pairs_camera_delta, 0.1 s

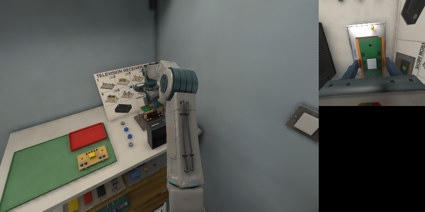R -48 -6 887, 0 79 61, -54 -52 67, 71. Base. Camera 1484, 0 -79 -61

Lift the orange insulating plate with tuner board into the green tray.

position x=-36 y=+13 z=-31 grip=-3 | base forward=+0 left=+0 turn_left=+0.0
